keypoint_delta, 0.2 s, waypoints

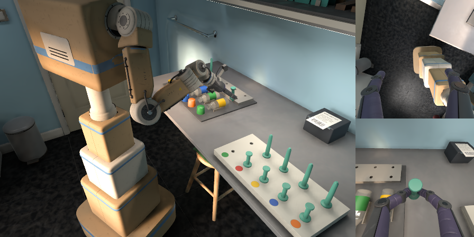R 221 553 964, 71 65 27, 38 -3 -93, 12, tips 0 -15 146, 0 14 147. L -394 471 1352, 0 100 0, 79 0 -61, 126, tips 0 75 146, 0 -74 147. Base. Camera 671, -2 57 82, 100 4 0

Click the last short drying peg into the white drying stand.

R496500452511503470498504490t500512495i500481491 L500500500 B500500500
